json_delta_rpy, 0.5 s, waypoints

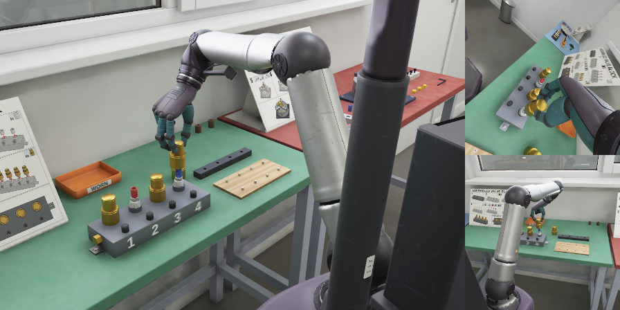R 544 119 161, 0 0 -100, -34 94 0, 22, tips 15 28 124, 24 64 126, 6 64 125, -10 43 56, -22 42 51. Base. Camera -397 541 644, 77 -47 -44, -51 -86 2

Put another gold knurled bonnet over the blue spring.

{"arm": {"position": {"x": 0.3, "y": -0.8, "z": -29.6}, "rotation": {"roll": 0.0, "pitch": 1.3, "yaw": 0.0}, "grip": 0.07, "thumb": {"thumb_x": 2.0, "thumb_y": 18.0, "thumb_z": -5.0}, "index": {"index_x": -1.8, "index_y": -10.9, "index_z": -3.2}, "middle": {"middle_x": -0.2, "middle_y": -6.7, "middle_z": -2.7}, "ring": {"ring_x": -0.1, "ring_y": 0.3, "ring_z": -0.3}, "little": {"little_x": 0.4, "little_y": 0.0, "little_z": 0.1}}, "base": {"forward": 0.0, "left": -0.2, "turn_left": 0.0}}
